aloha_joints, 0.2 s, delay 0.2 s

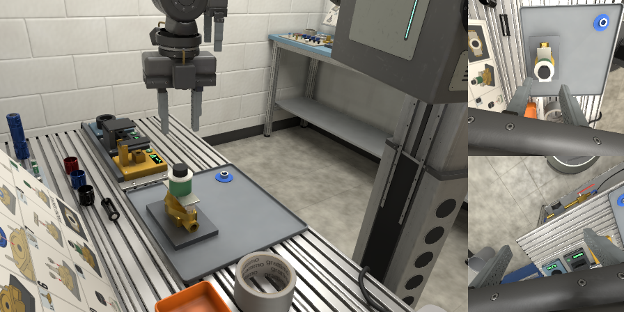R joints -38 139 36 130 -56 20 167, 412 -330 1129, 0 0 -100, 0 100 0, 110. L joints 116 4 -128 86 -55 28 -95, 569 88 1073, 0 0 -100, -100 -4 0, 42. Torso joints 817. Base. Camera 656 652 1325, -28 -83 -48, -96 29 6
[2.026, 0.064, -2.234, 1.508, -0.968, 0.490, -1.663, 0.38, -0.661, 2.423, 0.637, 2.272, -0.981, 0.342, 2.913, 1.00, 0.817, 0.000, 0.000, 0.000]

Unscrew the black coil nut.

[1.914, 0.089, -2.209, 1.490, -0.992, 0.386, -2.136, 0.38, -0.660, 2.423, 0.637, 2.272, -0.981, 0.342, 2.913, 1.00, 0.817, 0.000, 0.000, 0.000]
